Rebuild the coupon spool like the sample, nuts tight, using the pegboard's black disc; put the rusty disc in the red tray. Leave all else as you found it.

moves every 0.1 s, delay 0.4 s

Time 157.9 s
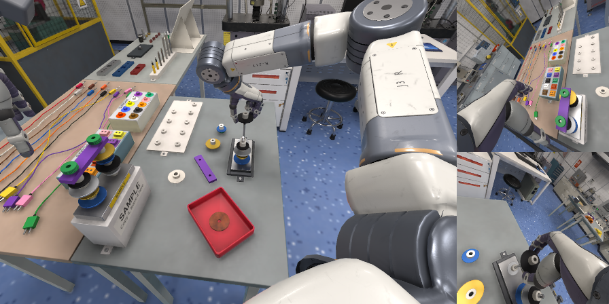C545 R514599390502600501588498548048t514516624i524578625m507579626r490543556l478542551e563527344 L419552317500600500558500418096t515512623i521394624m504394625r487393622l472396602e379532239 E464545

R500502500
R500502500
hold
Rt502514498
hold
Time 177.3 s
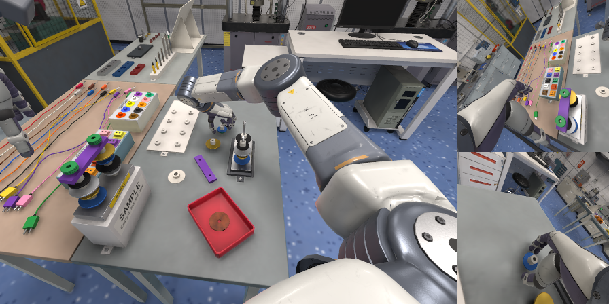C545 R495629415502600501588497548049t515515624i524579626m507579626r490540566l478540559e529552350 L419553317500600500558500418096t515512623i521394624m504394625r487393622l472396602e379532239 E464545

Rt500503500i500494500m500495500
Rt500503499i499497499m500498499r500500499
Rt500508498i499497499m500498498r500500497l501500498
Rt501510498m500498499
Ri500496499m500497499r500500497l501500497
R500498499t501509498i500494499m500495499r500500497
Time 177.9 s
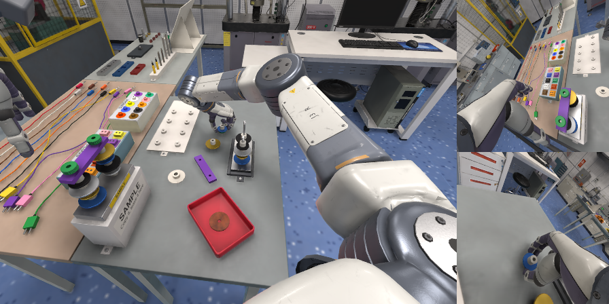C545 R495629415502600501588498548035t515521625i524572626m506572626r490540566l478540559e530552350 L419553317500600500558500418096t515512623i521394624m504394625r487393622l472396602e379532239 E464545

R500494499t501509498m500494499l500500498
R500486500t501510498r499500497l500500498
R501478499i499494499l500500498e504484500
R505470494t501511498r500500497l500501498
R510464487r500501497l500501498
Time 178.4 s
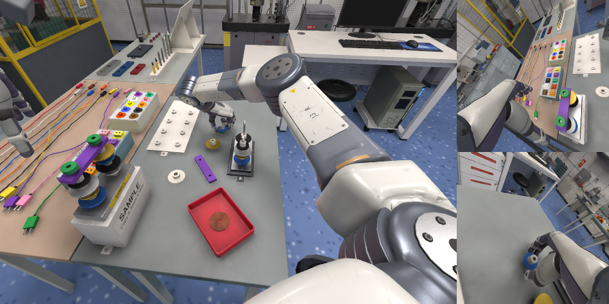C545 R495628415502600501588498548033t515524624i524572625m506572625r491540562l479540556e530552350 L419553317500600500558500418096t515512623i521394624m504394625r487393622l472396602e379532239 E464545

R517459479l500501498
R522455473t501512497i499493499m500494498l500501498
R525452470t501514497r500501499
R525452468
R525453468r500501499
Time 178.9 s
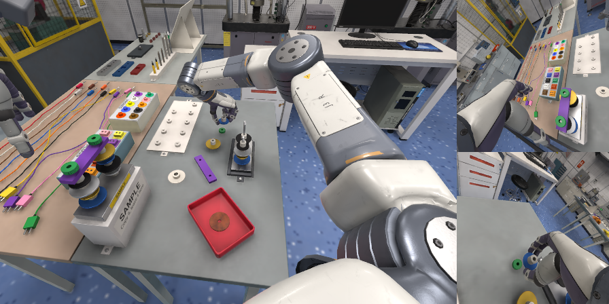C545 R497618412502600501588498548033t515523624i524572625m506572625r490540558l479541553e535544350 L419553317500600500558500418096t515512623i521394624m504394625r487393622l472396602e379532239 E464545

R525455468r499501499
R521462473
R516471479e522487490
R509484489
R504494496
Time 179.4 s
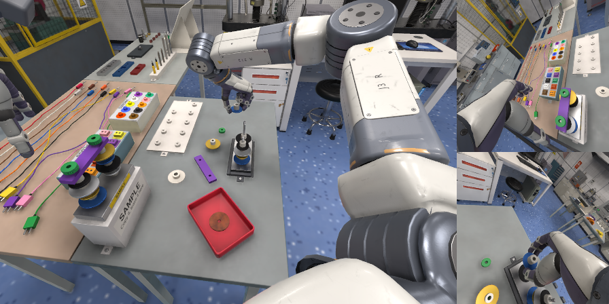C545 R509593397501600502588498548033t515524624i524572625m506571625r490542556l478542551e556530347 L419553317500600500558500418096t515512623i521394624m504394625r487393622l472396602e379532239 E464545

hold
hold
hold
R499509499
R499519499
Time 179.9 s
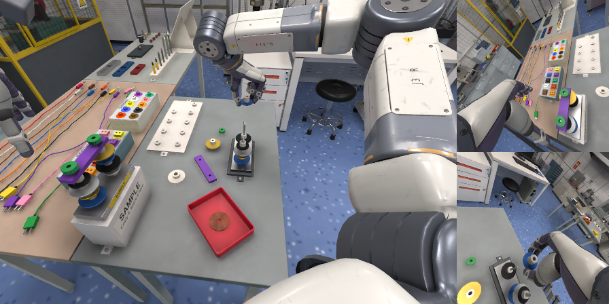C544 R515583390501600501588498548033t515524624i524572625m506571625r489542556l478542551e566524342 L419553317500600500558500418096t515512623i521394624m504394625r487393622l472396602e379532239 E464545

R499528499
R500530500
R500530499
R500526499
R500520500
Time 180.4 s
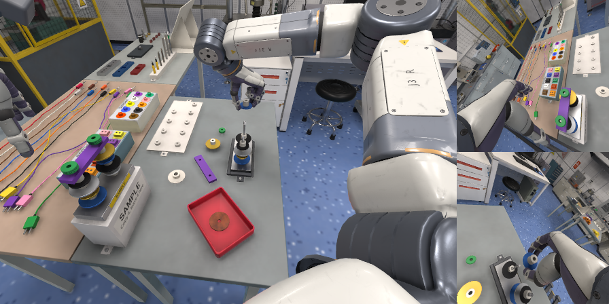C544 R514588390502600501588498548033t515524624i524572625m506571625r489542556l478542551e566525343 L419552317500600500558500418096t515512623i521394624m504394625r487393622l472396602e379532239 E464545

R500513500
hold
R500502500
R500501500
R500502500
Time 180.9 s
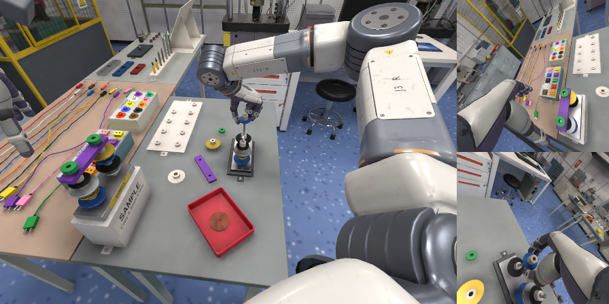C545 R514600389502600501588498548033t515524624i524572625m506571625r489542556l478542551e564531345 L419553317500600500558500418096t515512623i521394624m504394625r487393622l472396602e379532239 E464545

R500502500
hold
hold
hold
R500501500
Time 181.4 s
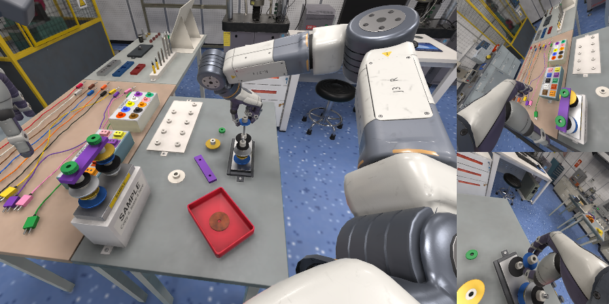C545 R514602389501600501588498548033t515524624i524572625m506571625r489542556l478542551e564531345 L419553317500600500558500418096t515512623i521394624m504394625r487393622l472396602e379532239 E464545

R500504501
R500514501
R500524500
R500530500e493508504
R500529500
R500518500
R500508499
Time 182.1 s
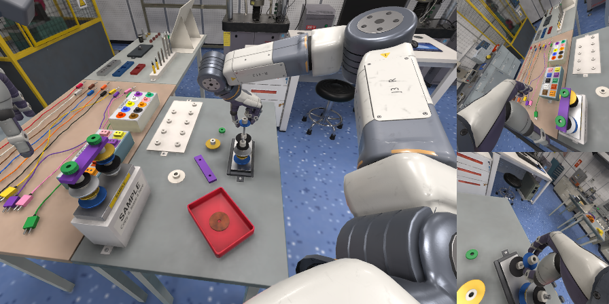C544 R514604390502600501588498548033t515524624i524572625m506571625r489542556l478542551e564532346 L419553317500600500558500418096t515512623i521394624m504394625r487393622l472396602e379532239 E464545

hold
hold
Rt500507499i500496499m500497499
Rt499500500i500499500m500499500
Rt500498500i500502500m500502500
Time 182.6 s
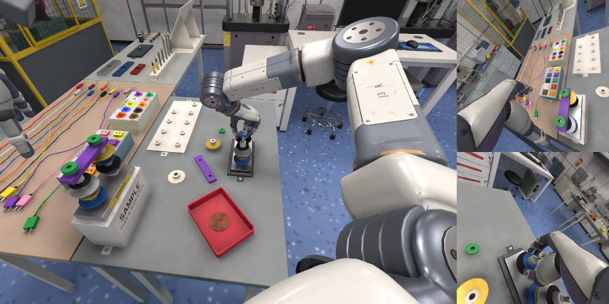C545 R514615389502600501588498548033t515524624i524572625m506571625r489542556l478542551e562536347 L419553317500600500558500418096t515512623i521394624m504394625r487393622l472396602e379532239 E464545

Rt500496500i500505500m500504500
Rt500490500i500511500m500511500r500499502l500499501
Rt500486500i500513500m500514500r501497503l501497503
Rm500510500r500499506l501498505
Rr500499504
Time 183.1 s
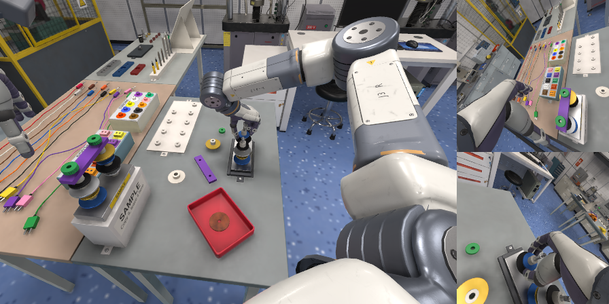C545 R514615389502600501588498548036t515522624i524572626m506572625r489542556l478542551e562536347 L419553317500600500558500418096t515512623i521394624m504394625r487393622l472396602e379532239 E464545

Rt500498500r500500503l500500502
Rr500500502l500500502
Rr500500502
Ri499500500r500500502
R500494501r500500502l501500502
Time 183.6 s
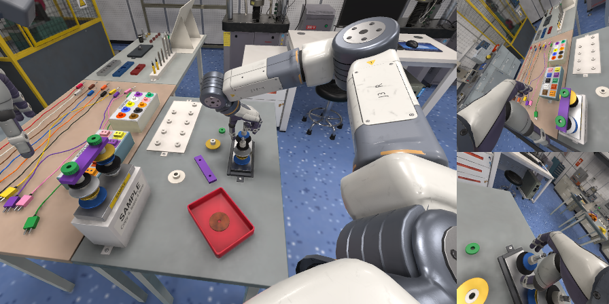C545 R514615389502600501588498548063t515508624i524586626m506586625r490540561l479539555e562536347 L419553317500600500558500418096t515512623i521394624m504394625r487393622l472396602e379532239 E464545

R500486500r500500502
R500477500
R500472499r500500501l500500501
R500469500
R500468500
R495471501
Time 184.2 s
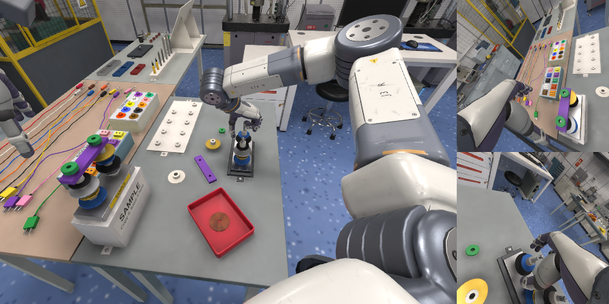C545 R514611389502600501588498548064t515507624i523587625m506586625r490540565l479539559e562535347 L419553317500600500558500418096t515512623i521394624m504394625r487393622l472396602e379532239 E464545

R486476502
R473488504
R460501506
R453517506
R454529506
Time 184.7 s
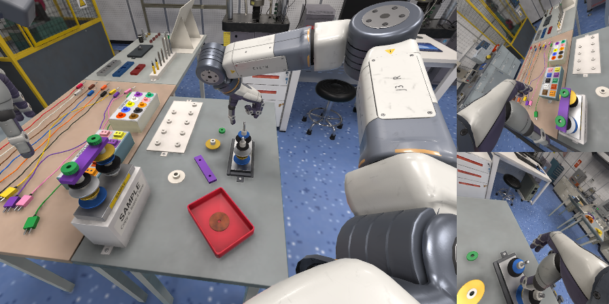C544 R513597390501600501588498548064t515507624i523587625m506586625r490540566l479539560e564530345 L419553317500600500558500418096t515512623i521394624m504394625r487393622l472396602e379532239 E464545

R461539505
R470546504e461521504
R480546503e470522503
R489539502501500500500
R496525501
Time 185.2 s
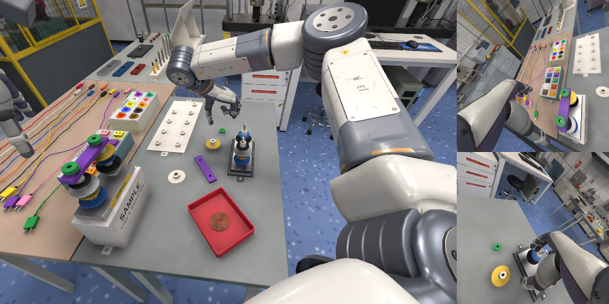C545 R494602392502600501588498547064t515507624i523587625m506586625r490540566l479539560e546531348 L419553317500600500558500418096t515512623i521394624m504394625r487393622l472396602e379532239 E464545

R500512500
hold
hold
hold
R499510500
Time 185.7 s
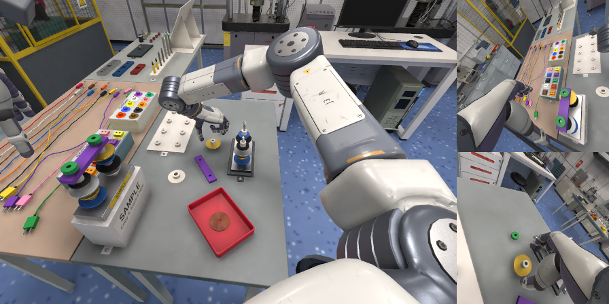C545 R487620393502600501588498547064t515507624i523587625m506586625r490540566l479539560e533540349 L419553317500600500558500418096t515512623i521394624m504394625r487393622l472396602e379532239 E464545

R500520500
R500525500499500500500
R500520500
R499512500
hold
hold
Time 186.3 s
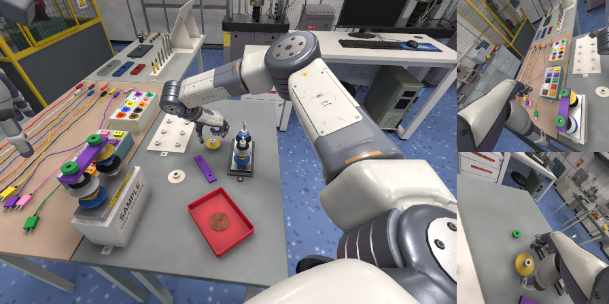C544 R487623393502600501588498547064t515507624i523587626m506586625r490540566l479539560e533543350 L419553317500600500558500418096t515512623i521394624m504394625r487393622l472396602e379532239 E464545

hold
R501500500t500505500i500495500m500495500
Ri500490500
Rt500505500m500495500
Rt500504500i500495500m500495500
Rt500504500i500498500m500495500
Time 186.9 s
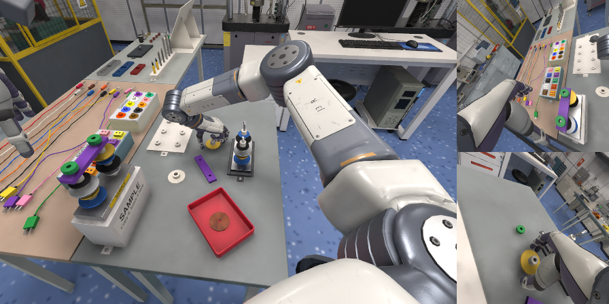C544 R487629393502600501588498548064t515507624i523587625m506586625r490540566l479539560e531546350 L419553317500600500558500418096t515512623i521394624m504394625r487393622l472396602e379532239 E464545

Rt500502500m500499500
Rt501507499i500495499m500498499r500500498l500500499
Rt501513499i500493499m500496499r500500497l501500497
R500497500t501514499i500492499m500495499
R500494500t501515499i499490499m500493499r500500497l501501497
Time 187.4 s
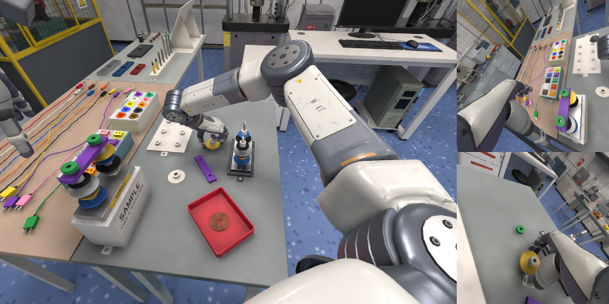C545 R487629393502600501588498547051t515512624i523578626m506580625r490540566l479539560e532546350 L419553317500600500558500418096t515512623i521394624m504394625r487393622l472396602e379532239 E464545

R500485500t501515498r500500497l501501497
R501477499
R504465499r500500497l500500498
R510456498
R518450498t501513499i499491499m500495499r500501497l500500498
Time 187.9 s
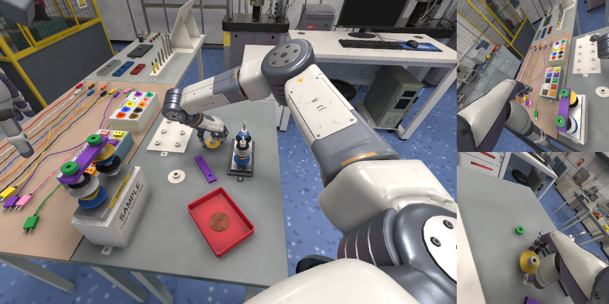C545 R487628393502600501588498547048t515514625i524577625m506578625r490540562l479540556e532545350 L419553317500600500558500418096t515512623i521394624m504394625r487393622l472396602e379532239 E464545

R526450497t501512499i499492499l500501498
R532452496t501511499
R536455496m500496499r500501499l500501499
R538457495l500501499e541479490
R539461495r499501499e540482488
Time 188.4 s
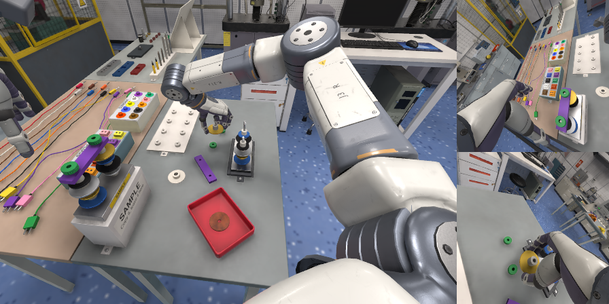C545 R490611393502600501588498548048t515514625i524577626m506578625r490540559l479540553e539536349 L419553317500600500558500418096t515512623i521394624m504394625r487393622l472396602e379532239 E464545

R534468496
R526477497
R514487499t501512498r500501499
hold
hold
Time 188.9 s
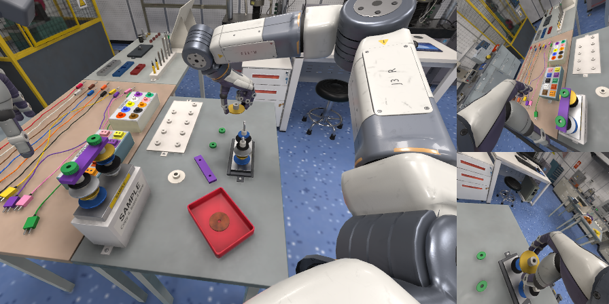C545 R507589390501600501588498548048t515514625i524577626m506577625r490542557l478541551e559526345 L419553317500600500558500418096t515512623i521394624m504394625r487393622l472396602e379532239 E464545

hold
hold
R501509500
R502519500
R502528500
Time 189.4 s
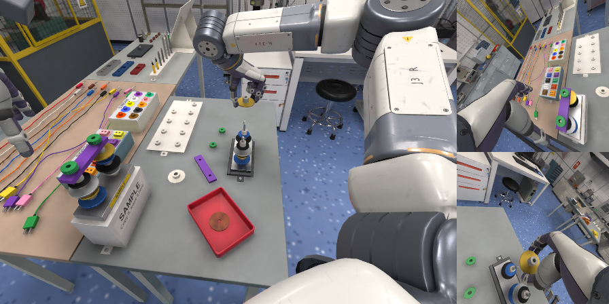C545 R514583390502600501588498548048t515514624i524577626m506577625r490543556l478542551e566524342 L419552317500600500558500418096t515512623i521394624m504394625r487393622l472396602e379532239 E464545

R501530500
R500529500
R500527500
R500520500
R499512500
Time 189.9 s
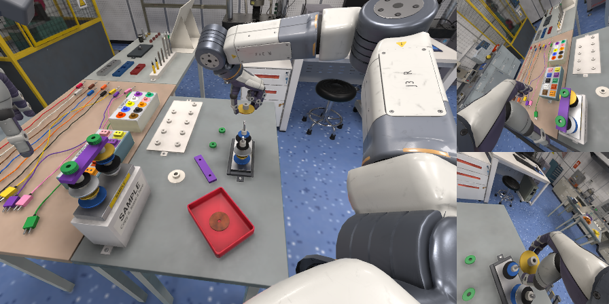C545 R515589390502600501588498547048t515514624i524577626m506577625r490543556l478542551e566526343 L419552317500600500558500418096t515512623i521394624m504394625r487393622l472396602e379532239 E464545

R500506500
hold
R500502500
hold
R500501500
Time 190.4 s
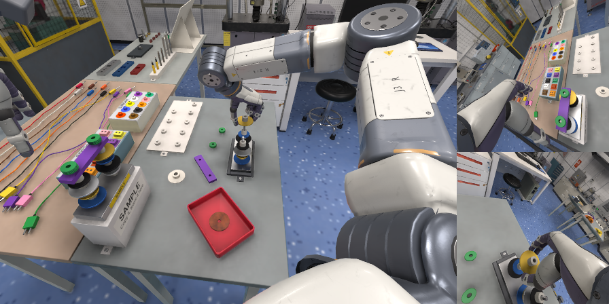C545 R515601390502600501588498547048t515514624i524577626m506577625r490543556l478542551e565531345 L419552317500600500558500418096t515512623i521394624m504394625r487393622l472396602e379532239 E464545

R500500500
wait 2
R500501500
R500503500
R500509500
R500515500
R500519500
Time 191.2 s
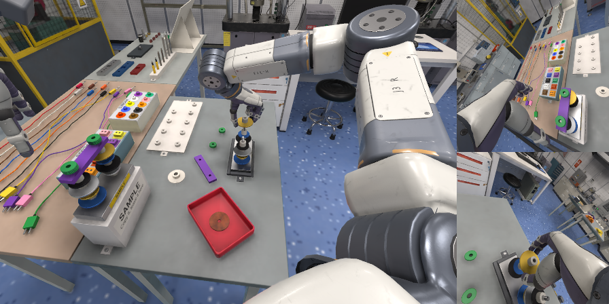C545 R515602390502600501588498547048t515514624i524577626m506577625r490543556l478542551e564531345 L419552317500600500558500418096t515512623i521394624m504394625r487393622l472396602e379532239 E464545

R500518500t501513499r500501500
R500511500
hold
hold
Rt501510499i499494499m500497499
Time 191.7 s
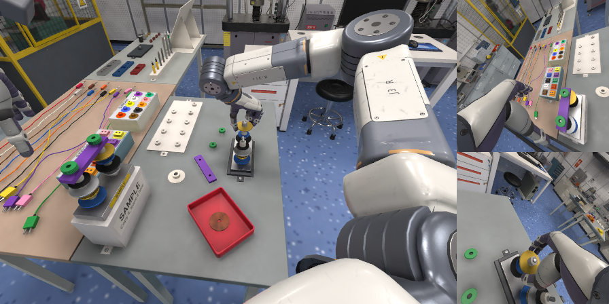C545 R515607390502600501588498548048t515514624i524577626m506577625r490543556l478542551e564533346 L419552317500600500558500418096t515512623i521394624m504394625r487393622l472396602e379532239 E464545

Rt500503500i500498500m500499500
Rt500499500i500501500m500501500
Rt500497500i500503500m500503500
Rt500497500i500504500m500504500
hold
Rt500499500i500503500r500499502l500499501
Rt500501500r500498506l501498505
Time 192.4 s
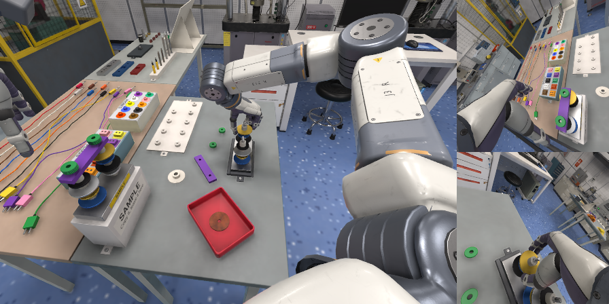C545 R515610390502600501588498547050t515512624i524577626m506578625r490543556l478542551e563535346 L419552317500600500558500418096t515512623i521394624m504394625r487393622l472396602e379532239 E464545

R500498500r500499504l500499504
R500489500r500497504l500499503
R500479500r500498504l500500502e502489497
R499470500e503484495
R498467498l501500502
R493470494r500500502
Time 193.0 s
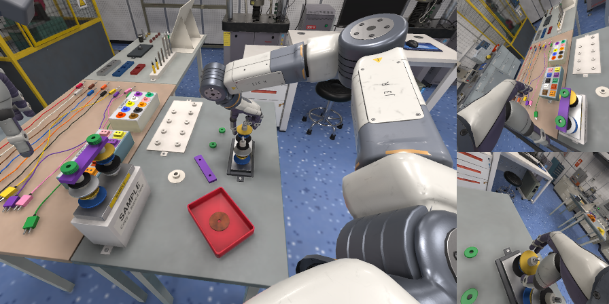C545 R515609390502600501588498547056t515511624i524582626m506582625r490542560l478540555e563534346 L419552317500600500558500418096t515512623i521394624m504394625r487393622l472396602e379532239 E464545

R485478489l500500502
R473491481r500501501l500500502
R463505474500500500500
R458517470
R457524469
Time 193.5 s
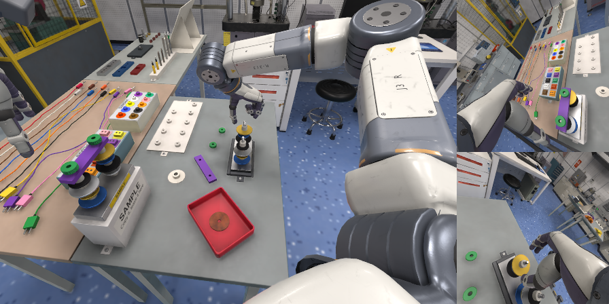C544 R514597389502600501588498547056t515511624i524582626m506582625r490539565l479540557e564529345 L419553317500600500558500418096t515512623i521394624m504394625r487393622l472396602e379532239 E464545

R460530471499500501500
R463534473
R467539476e464516504
R472541480e465516502
R481538486
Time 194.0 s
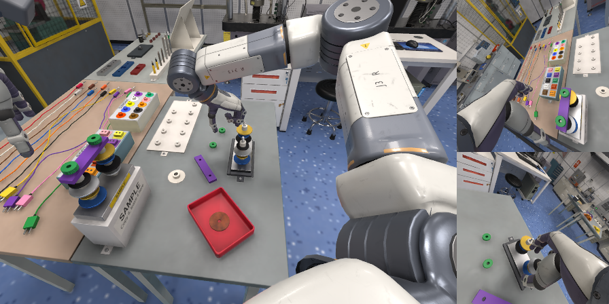C544 R497599377502600501588498547056t515511624i524582626m506582625r490540566l478540559e551528347 L419553317500600500558500418096t515512623i521394624m504394625r487393622l472396602e379532239 E464545

R490531492500500501500
R497518498
hold
R500501500
hold
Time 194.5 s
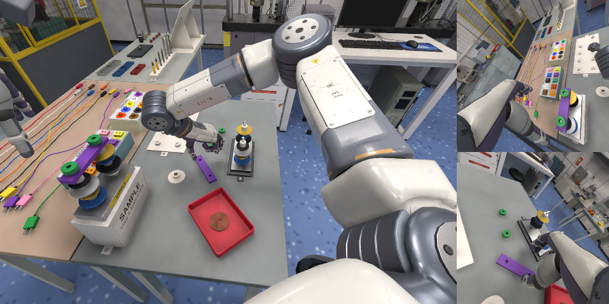C544 R482617366501600500588499548056t515511624i524582626m506582625r490540566l478540559e534536348 L419553317500600500558500418096t515512623i521394624m504394625r487393622l472396602e379532239 E464545

hold
R500510500500499500500t500505500i500495500m500495500
R500520500
R500525500t500505500i500495500m500495500
R500520501t500504500i500495500m500495500
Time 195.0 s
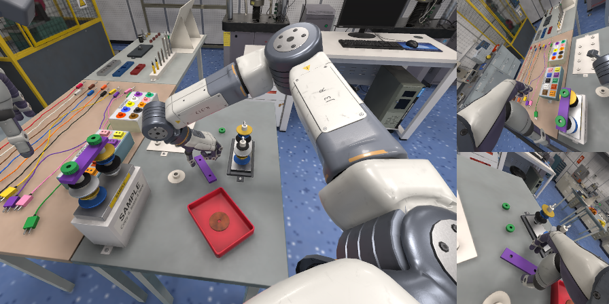C544 R481622366500600500588500548056t515511624i524582626m506582625r490540566l478540559e532539349 L419553317500600500558500418096t515512623i521394624m504394625r487393622l472396602e379532239 E464545

R500512500t500504500i500495500
Rt500504500
Rt500504499i500497499m500498499
Rt501509499i499495499m500495499r500500498l501500498
Rt500501500i500501500m500500501r500500501l500499500
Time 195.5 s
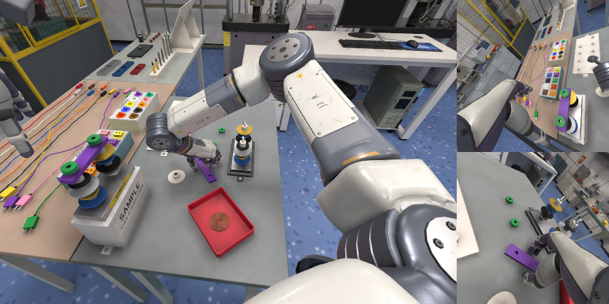C545 R481630366500600500588500548043t515517625i524575626m506575625r490540566l478540559e531543349 L419553317500600500558500418096t515512623i521394624m504394625r487393622l472396602e379532239 E464545

Rt500509501i500491501m500490501r500500501
R501499501499500500500t500501500i500499500m500499500r500500501
Rt500508499i500495499m500495499r500500498l501501499
Rt501515496i499492498m500493497r500500497l501501497
Rt501516496i499491498m500491498r500500497
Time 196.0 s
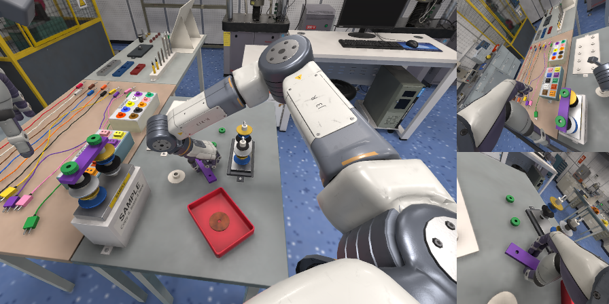C545 R481631366500600500588500548031t516524624i523570625m506571625r490540565l479539558e530544349 L419553317500600500558500418096t515512623i521394624m504394625r487393622l472396602e379532239 E464545

R500500500i499491498r500500497l500500498
Rr500500497l500500498
Rm499493497r500500497l500501498
R500499500r500500497l501501498
R500497500
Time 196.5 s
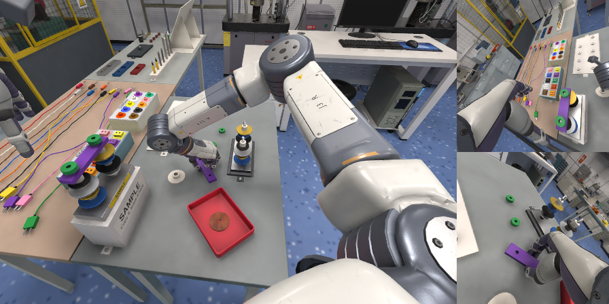C545 R482631366500600499588500548022t515529624i524566625m507566625r490540563l479540556e531544349 L419553317500600500558500418096t515512623i521394624m504394625r487393622l472396602e379532239 E464545

R500488500r500501497l500501498
R500474500
R503462500500503500500
R508454501500508500500r499501499l500501498
R517452502500513500500
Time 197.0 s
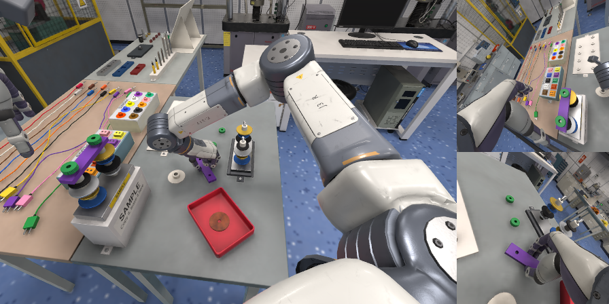C545 R482631366500600500588500548022t515528624i524565625m506565625r490540559l479541554e531543349 L419553317500600500558500418096t515512623i521394624m504394625r487393622l472396602e379532239 E464545

R527453503500517500500
R536455504500520500500t501515496m500494498r500501499
R541459505500522500500e537482495
R545462506500522500500e538483493
R546465506499521499500e536480490
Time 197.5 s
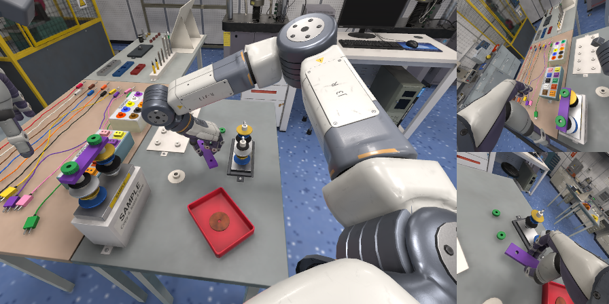C544 R485613366500600500591500540022t515528624i524565625m506565625r490542557l478542551e537535349 L419553317500600500558500418096t515512623i521394624m504394625r487393622l472396602e379532239 E464545

R543470505499520499500e533482489
R535477504500518499500
R524487503500513500500
R511494502
hold
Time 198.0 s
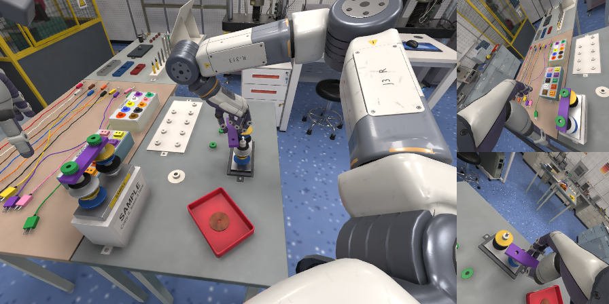C545 R506592369500600500600500504022t515528624i524565625m506565625r490542556l478542551e554526346 L419553317500600500558500418096t515512623i521394624m504394625r487393622l472396602e379532239 E464545

R499500500500500499500
hold
R500501501
R500505511
R499511521
